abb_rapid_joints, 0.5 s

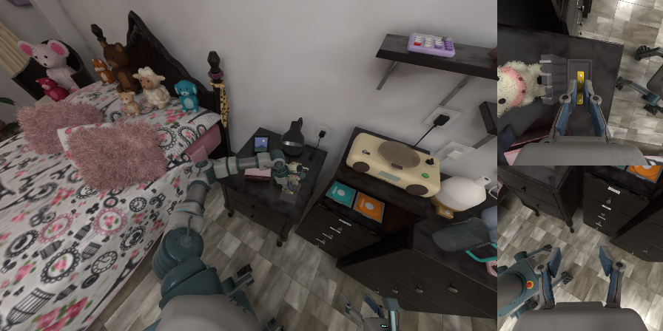R joints 42 39 -22 136 -117 90 3, 456 -123 795, 37 53 -77, 82 -57 0, 66. L joints 65 59 -51 94 -97 75 -30, 582 321 708, 22 -34 -92, -84 -55 0, 11. Torso joints 173. Base. Head 57 52. Camera 179 65 1462, 33 52 -79, 84 -54 0
T_ROB_R: MoveAbsJ [41.6,39.4,-22.3,136.1,-117.3,90.0,3.5], vmax, fine, tool0;
T_ROB_R: g_MoveTo 65.9;
T_ROB_L: MoveAbsJ [65.1,58.7,-50.6,93.8,-97.0,75.2,-30.3], vmax, fine, tool0;
T_ROB_L: g_MoveTo 10.9;
Set_torso [173.1];
Set_base [0.0,0.0,0.0];
Set_head [57.5,51.7];

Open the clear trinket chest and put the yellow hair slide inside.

T_ROB_L: MoveAbsJ [62.6,55.9,-52.2,91.6,-100.4,71.0,-30.4], vmax, fine, tool0;
T_ROB_L: g_MoveTo 5.7;
Set_base [0.1,0.1,0.0];
